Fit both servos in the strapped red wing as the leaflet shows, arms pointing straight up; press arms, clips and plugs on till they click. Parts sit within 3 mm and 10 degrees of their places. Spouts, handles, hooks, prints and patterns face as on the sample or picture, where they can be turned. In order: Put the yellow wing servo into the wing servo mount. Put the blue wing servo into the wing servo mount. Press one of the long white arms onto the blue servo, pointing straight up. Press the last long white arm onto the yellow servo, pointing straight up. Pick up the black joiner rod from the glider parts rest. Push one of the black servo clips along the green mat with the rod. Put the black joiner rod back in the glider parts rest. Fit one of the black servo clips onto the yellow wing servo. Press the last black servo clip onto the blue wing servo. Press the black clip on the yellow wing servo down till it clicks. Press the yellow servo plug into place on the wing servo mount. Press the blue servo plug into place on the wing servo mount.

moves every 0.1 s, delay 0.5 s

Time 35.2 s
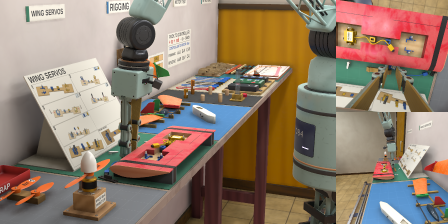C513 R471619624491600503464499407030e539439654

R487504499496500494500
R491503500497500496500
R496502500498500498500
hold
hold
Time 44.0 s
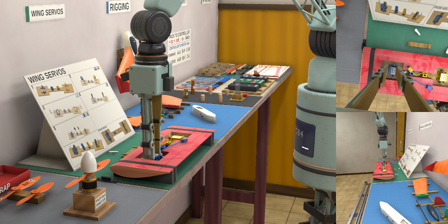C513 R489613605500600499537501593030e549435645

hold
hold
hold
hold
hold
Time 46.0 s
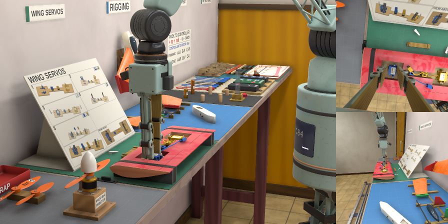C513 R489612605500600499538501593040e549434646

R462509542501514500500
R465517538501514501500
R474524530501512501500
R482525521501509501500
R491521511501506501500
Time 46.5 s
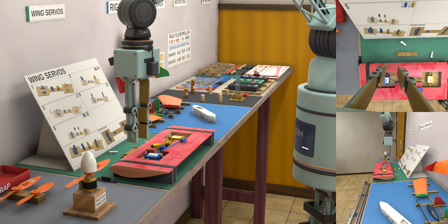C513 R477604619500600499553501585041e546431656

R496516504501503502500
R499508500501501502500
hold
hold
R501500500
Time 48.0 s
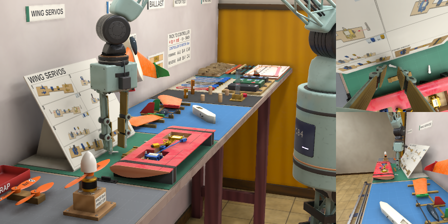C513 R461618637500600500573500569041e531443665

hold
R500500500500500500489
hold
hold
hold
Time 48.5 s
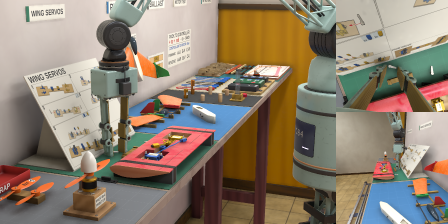C513 R461622637500600500573500569041e529445664

R499500500500500500496
hold
hold
hold
R501498500500499500500
R503495501500496500500
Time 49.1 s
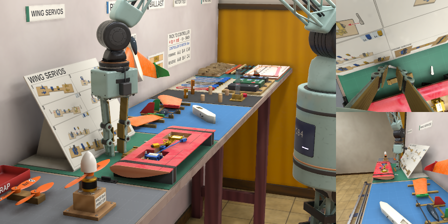C513 R461622637500600500573500569032e529445664

R507490504500490500500
R513487507500484500500
R522487512500476500500
R529491515500471499500
R530497516501471499500
R527503515501475499500
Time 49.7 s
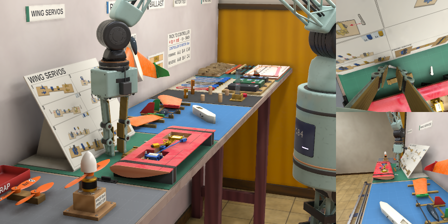C513 R461621637500600500571500570032e530444664

R519508511501483499500
R511508507501490499500
R505507503501495498500
hold
R500501500
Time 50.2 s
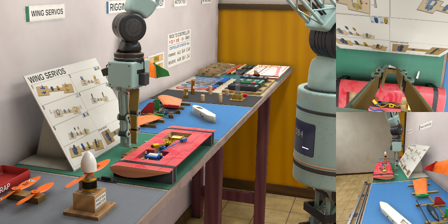C513 R472616643499600499536501593032e537435668

hold
hold
R500500500500500500510
R500500500500500500507
hold
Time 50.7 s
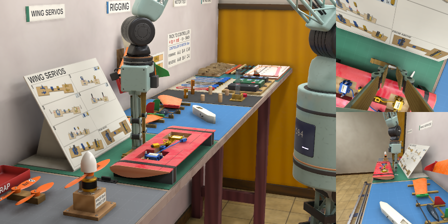C513 R478620647500600500519500598032e537435669

hold
hold
hold
R500498500499502500500
R500496500498505501500
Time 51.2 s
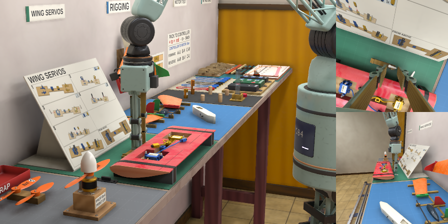C513 R478619647500600500519500598039e537435669

R500493501495510502500
R500491501493516502500
R500490501490522501500
R500490500488525501494
R499491502487525501500
R500493503488523500500
R500494503488521499495
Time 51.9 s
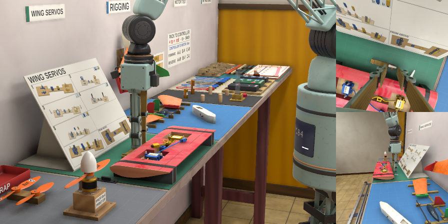C513 R478618646499600497526503597039e538433670

R499495503488520498500
R499496504488520497500
R500497505487521496494
R501497506486522495500
R500498507485524494492
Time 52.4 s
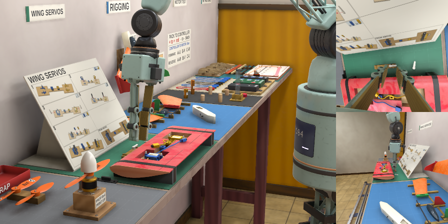C513 R478614647492598481562520576033e540428680

R499500507483526492500
R499501508480528491500
R499503509478529489500
R499504508478528488500
R499507505480524488500
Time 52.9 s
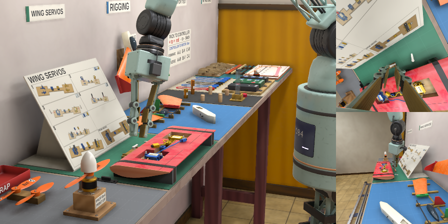C513 R478611650486592465586529542022e539427689

R500508503482519489500
R500507501487513491500
R500506501491508494500
hold
hold
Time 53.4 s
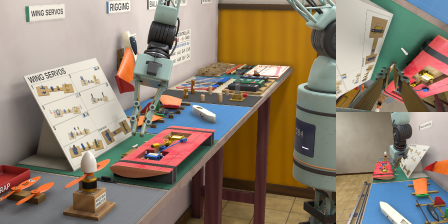C513 R478612653478580444598518488014e532432703

R501500500500500500500
hold
hold
R500501499
R499503498
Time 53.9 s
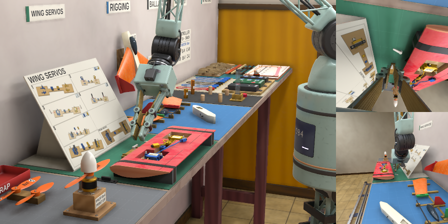C513 R478616654475571434593500464014e524440710

R499506497500501500500
R499508496
R499509496
R498508497
R499506498
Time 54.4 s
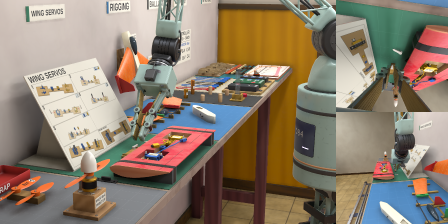C513 R478616654475571434593500464014e524440710

R500504499
R500502499
hold
hold
R500500500500500500486
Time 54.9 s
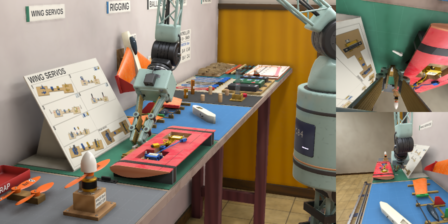C513 R477619653474571434593500463014e521444708

hold
hold
hold
hold
hold
hold
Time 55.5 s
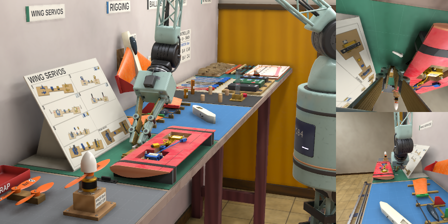C513 R477620652474571434593500463014e520445708

hold
R500495500501500499500
R500490500504500499500
R501482498508500497500
R501477495512500495500
R501475493515500494500
R501477491515500495500
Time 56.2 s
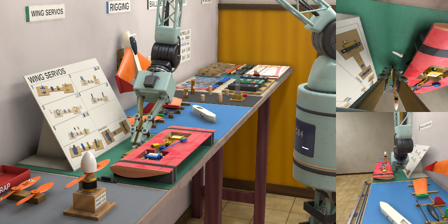C513 R477620652474571434593500463005e520445708

R501481490514500495500
R501485488513500496500
R501488487512500496500
R501491486511500497500
R502494487510500496500
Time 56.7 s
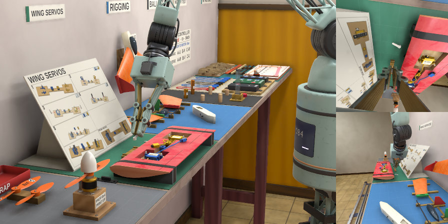C513 R478610650479582447593500464005e532432701

R501495486509500496500
R501496485509500497500
R502496485509500497500
R502497483510500497500
R503498482511500496500
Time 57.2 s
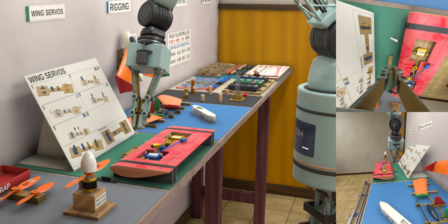C513 R479604644486593465593500464005e545422688

R503498480512500495500
R503499476515500494500
R503499472517500494500
R504500467520500493500
R505500463523500492500
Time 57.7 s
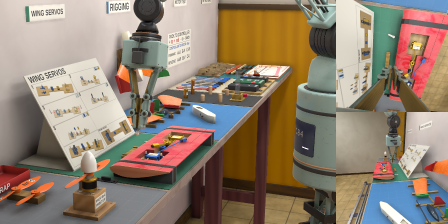C513 R479602636492598480593500464005e549422677

R505501459525500491500
R505504460525500491500
R505506464523499492500
R504509468521499493500
R505510470519500493500
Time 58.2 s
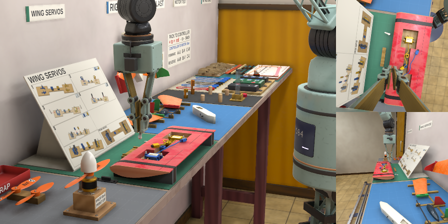C513 R481601622504600508593499464005e548429658

R505513474518500493500
R505516477518500493500
R504516483515500494500
R503515489511500495500
R502510497506500497500
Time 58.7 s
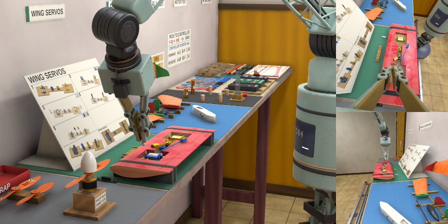C513 R482602604517587546593501464005e542455627

R502506499
hold
R501501500
hold
hold
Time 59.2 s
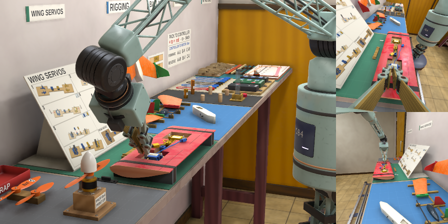C513 R484608594525571566593501464005e537485608

hold
R499500500
hold
hold
hold
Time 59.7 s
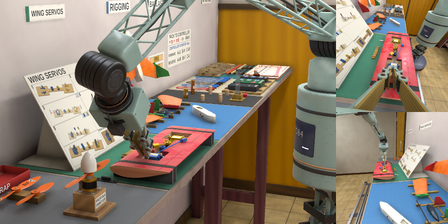C513 R484609594525571566593500464005e536488607

R500503500
R500504501
R501505501
R501505502
R501504502500499500500
R501501503
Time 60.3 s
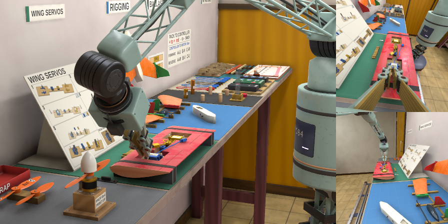C513 R484609594525571566593500464005e536488607

R501499503
hold
hold
hold
hold
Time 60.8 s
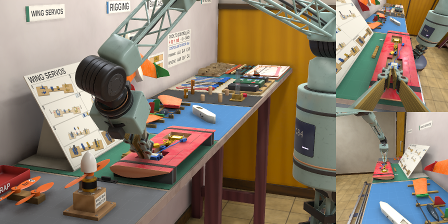C513 R484612595525571566594500465005e536489607

R501501501
R501501502
R501501503
R502501504
R502502505
R502502505
hold
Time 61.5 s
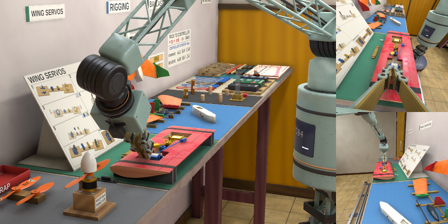C513 R484612596525571566594500465005e536488607

hold
R501502502
R500501500501501499510
R500501499501500499508
R500501500
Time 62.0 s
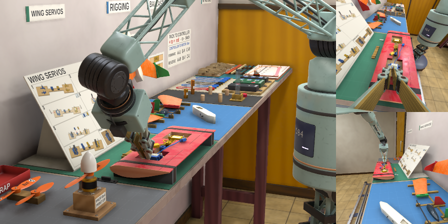C513 R485611596524572566594501465004e537486608

hold
hold
hold
hold
hold
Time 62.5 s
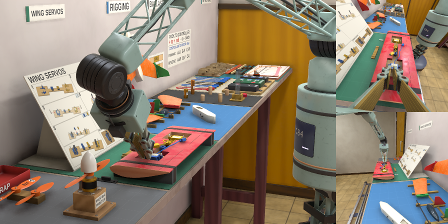C513 R484611596525571566593500464013e536488608

hold
hold
R500496500e499497500
R500488500e499489500
R500480500e500481500
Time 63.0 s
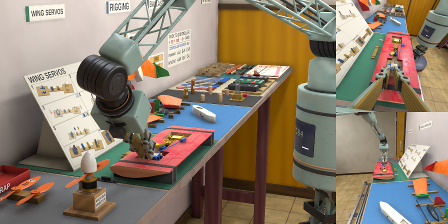C513 R485612596525571566594500465014e536488608

R500478500e500478500
R500482500e499481500
R500489500e498489499
hold
hold
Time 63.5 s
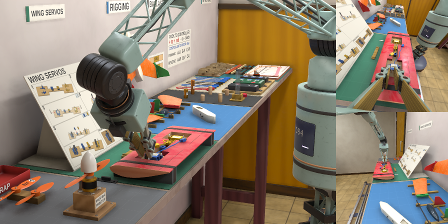C513 R485610596525570566594500465014e536486608

R500500500
hold
hold
R500500503
R500500507498499499500
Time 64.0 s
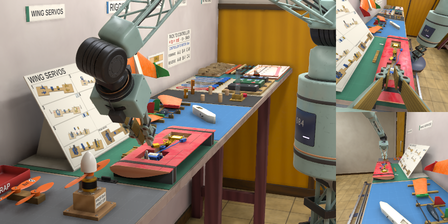C513 R485602596525571566594500465014e536478608

R498500517494495497500
R497499529489491495500
R496499542485486493500
R495499552481483492500
R495500557479479492500
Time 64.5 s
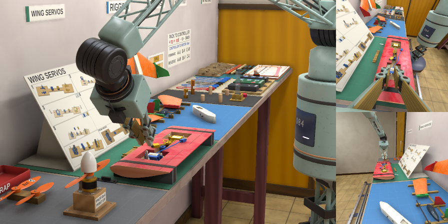C513 R485602596525571566594500465014e536478608

R495500561478477492500
R495500562478475493500
R494500563478475495500
R495502561479475497500
R495504556481475498500
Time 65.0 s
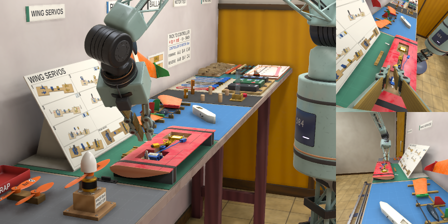C513 R483603613521580556598485485014e536459622

R495507551484476499500
R495511545486478501500
R496515539487480502500
R497520531489482502500
R498523523491484502500
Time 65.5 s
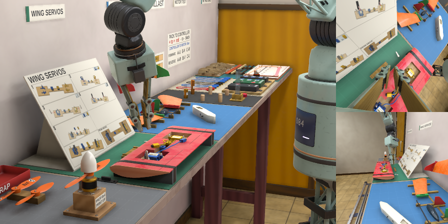C513 R481604645511595530591479535014e537432654

R499520514493488502500
R499514507496492502500
R499507502498496501500
hold
hold
